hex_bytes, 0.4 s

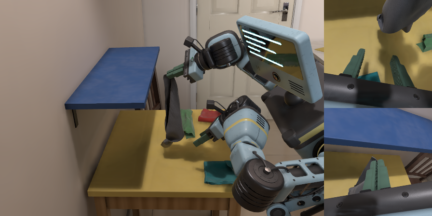R 14 377 1044, -79 46 40, 12 -53 84, 2. L 110 596 964, -64 69 34, 47 1 88, 51. Base. Camera 715, -2 44 90, 100 5 0

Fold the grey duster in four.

7D97F67FF8BF7D1BBCF95800800800800800800888800800800
